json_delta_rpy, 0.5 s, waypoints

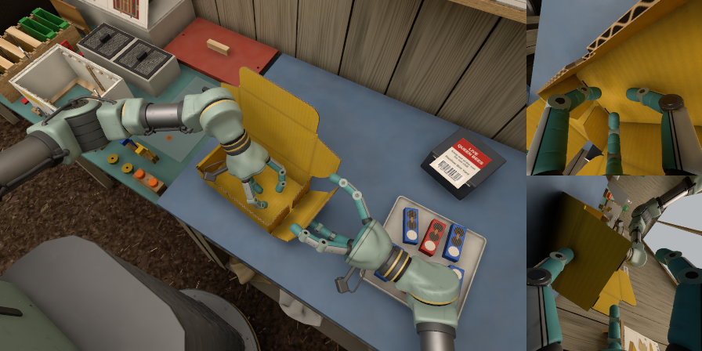R 496 -161 929, 6 100 -1, 0 1 100, 127, tips 0 -72 147, 62 36 146, -62 36 147. L 510 -29 828, -6 -47 -88, 10 88 -47, 42, tips 0 28 145, 26 -15 146, -25 -15 146. Base. Camera 265 -237 1524, 35 31 -88, 58 -81 -5

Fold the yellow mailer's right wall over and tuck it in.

{"right": {"position": {"x": 1.1, "y": 2.6, "z": -4.6}, "rotation": {"roll": 0.8, "pitch": 0.0, "yaw": 0.2}, "thumb": {"thumb_x": 0.0, "thumb_y": 0.0, "thumb_z": -1.0}, "index": {"index_x": 0.0, "index_y": 0.1, "index_z": -0.1}, "middle": {"middle_x": 0.0, "middle_y": 0.4, "middle_z": 0.0}}, "left": {"position": {"x": -0.3, "y": 0.8, "z": -3.3}, "rotation": {"roll": 0.1, "pitch": 0.1, "yaw": 0.4}, "grip": 0.39, "thumb": {"thumb_x": 0.0, "thumb_y": 13.4, "thumb_z": 2.3}, "index": {"index_x": 3.2, "index_y": -1.6, "index_z": 0.4}, "middle": {"middle_x": -3.0, "middle_y": -1.9, "middle_z": 0.6}}, "base": {"forward": -0.1, "left": 0.0, "turn_left": 0.0}}
